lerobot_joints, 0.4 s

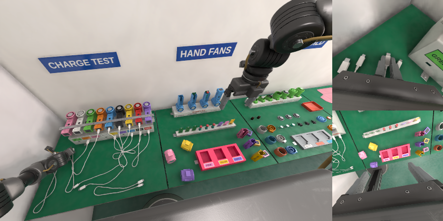R joints -36 134 39 128 -63 23 160, 414 -359 479, 0 0 -100, 0 -100 0, 110. L joints 33 45 -74 48 -2 -26 104, 566 604 16, 56 38 -73, 56 -83 0, 13. Torso joints 926. Base. Camera 127 -14 839, 64 -12 -76, -18 -98 0
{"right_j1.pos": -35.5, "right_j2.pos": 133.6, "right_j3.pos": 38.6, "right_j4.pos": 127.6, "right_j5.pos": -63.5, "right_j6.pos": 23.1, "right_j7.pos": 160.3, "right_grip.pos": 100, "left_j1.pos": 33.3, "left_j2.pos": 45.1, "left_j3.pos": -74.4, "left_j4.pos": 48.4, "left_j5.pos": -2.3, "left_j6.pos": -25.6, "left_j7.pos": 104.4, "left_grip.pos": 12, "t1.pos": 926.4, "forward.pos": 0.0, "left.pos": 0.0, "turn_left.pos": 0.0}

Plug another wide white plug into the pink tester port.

{"right_j1.pos": -35.4, "right_j2.pos": 133.6, "right_j3.pos": 38.6, "right_j4.pos": 127.6, "right_j5.pos": -63.5, "right_j6.pos": 23.2, "right_j7.pos": 160.2, "right_grip.pos": 100, "left_j1.pos": 32.9, "left_j2.pos": 52.7, "left_j3.pos": -74.1, "left_j4.pos": 65.3, "left_j5.pos": -3.6, "left_j6.pos": -32.5, "left_j7.pos": 103.5, "left_grip.pos": 0, "t1.pos": 926.0, "forward.pos": 0.1, "left.pos": 0.0, "turn_left.pos": 0.0}
